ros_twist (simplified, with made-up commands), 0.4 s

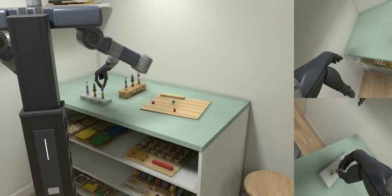R 472 -250 122, 0 -1 -100, 39 92 -1, 7, tips 15 36 124, 24 57 125, 6 58 125, -10 42 57, -22 41 52. L 495 182 246, 0 0 -100, -100 0 0, 96, tips 15 12 123, 21 -106 124, 4 -106 125, -13 -107 122, -28 -104 102. Base. Camera -1255 -245 683, 92 -15 -36, -17 -98 -2

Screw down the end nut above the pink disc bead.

right_twist: {linear: {x: -0.001, y: 0.004, z: 0.000}, angular: {x: 0.01, y: 0.00, z: -1.78}}
right_gripper: {position: 0.000}
right_thumb: {thumb_x: 0.000, thumb_y: 0.000, thumb_z: 0.000}
right_index: {index_x: 0.000, index_y: 0.000, index_z: 0.000}
right_middle: {middle_x: 0.000, middle_y: 0.000, middle_z: 0.000}
right_ring: {ring_x: -0.002, ring_y: 0.002, ring_z: -0.001}
right_little: {little_x: -0.001, little_y: 0.002, little_z: -0.002}
left_twist: {linear: {x: 0.000, y: 0.000, z: 0.000}, angular: {x: 0.00, y: 0.00, z: 0.00}}
left_gripper: {position: 0.096}
left_thumb: {thumb_x: 0.000, thumb_y: 0.000, thumb_z: 0.000}
left_index: {index_x: 0.000, index_y: 0.000, index_z: 0.000}
left_middle: {middle_x: 0.000, middle_y: 0.000, middle_z: 0.000}
left_ring: {ring_x: 0.000, ring_y: 0.000, ring_z: 0.000}
left_little: {little_x: 0.000, little_y: 0.000, little_z: 0.000}
cmd_vel: {linear: {x: 0.000, y: 0.000}, angular: {z: 0.000}}
